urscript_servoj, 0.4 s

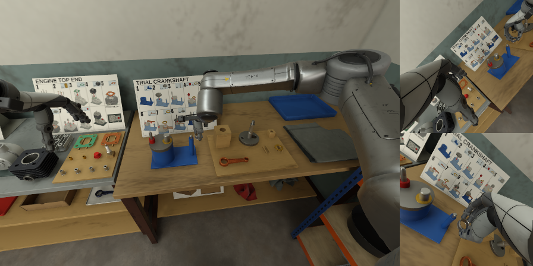R joints 87 51 -86 100 -122 66 -100, 654 -112 160, 0 1 -100, 100 -5 0, 24, tips 15 29 134, 26 70 135, 6 69 135, -11 47 60. L joints 54 83 -36 137 74 -73 50, 549 271 324, 0 0 -100, -94 34 0, 104, tips 9 10 133, 25 -112 135, 6 -113 135, -11 -113 131. Torso joints 705. Base. Camera 138 -15 631, 73 -14 -66, -19 -98 0
servoj([1.5180, 0.8967, -1.4966, 1.7414, -2.1321, 1.1536, -1.7420]) # right
rq_move(196) # right
set_thumb([0.015, 0.029, 0.134]) # right
set_index([0.026, 0.070, 0.135]) # right
set_middle([0.006, 0.069, 0.135]) # right
set_ring([-0.011, 0.047, 0.060]) # right
servoj([0.9498, 1.4488, -0.6351, 2.3953, 1.2945, -1.2792, 0.8777]) # left
rq_move(0) # left
set_thumb([0.009, 0.010, 0.133]) # left
set_index([0.025, -0.112, 0.135]) # left
set_middle([0.006, -0.113, 0.135]) # left
set_ring([-0.011, -0.113, 0.131]) # left
set_torso([0.705])
set_base([0.000, 0.000, 0.0000])

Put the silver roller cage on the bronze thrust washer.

servoj([1.5841, 0.6774, -1.4630, 1.5545, -2.0923, 1.2223, -1.7401]) # right
rq_move(232) # right
set_thumb([0.016, 0.044, 0.130]) # right
set_index([0.025, 0.060, 0.132]) # right
set_middle([0.006, 0.064, 0.133]) # right
servoj([0.9484, 1.4502, -0.6339, 2.3959, 1.2955, -1.2770, 0.8777]) # left
